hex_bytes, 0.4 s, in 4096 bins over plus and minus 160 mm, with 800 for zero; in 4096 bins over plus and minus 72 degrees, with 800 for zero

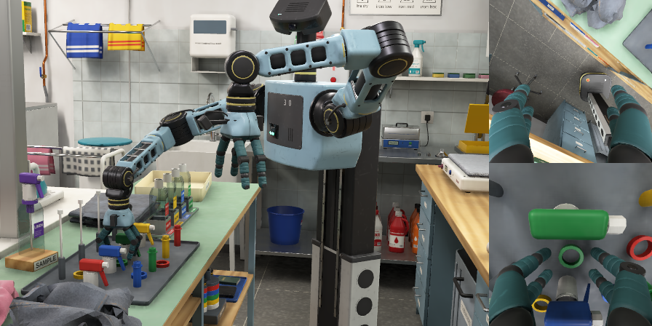R -350 559 1747, 0 100 0, 99 0 -15, 55, tips 19 -35 131, 19 36 131, -19 36 131, -19 -36 131. L -5 237 1262, 0 100 0, -44 0 90, 112, tips 19 66 131, 19 -66 131, -19 -66 131, -19 66 131. Base. Camera 599, 0 16 99, 100 -2 0

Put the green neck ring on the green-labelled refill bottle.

8048068C7805800807D2F80088F80280076E80280076E802800891802800800800800800800000800800800800800800800800800800800800800800800
